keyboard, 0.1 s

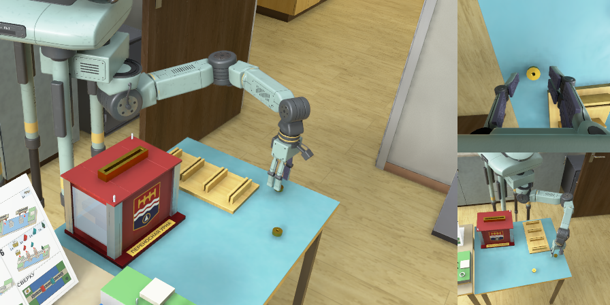R 269 990 1404, 0 100 0, -62 0 -78, 56. Base. Camera 1795, 6 54 84, 99 -11 0

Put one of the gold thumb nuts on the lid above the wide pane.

> f8
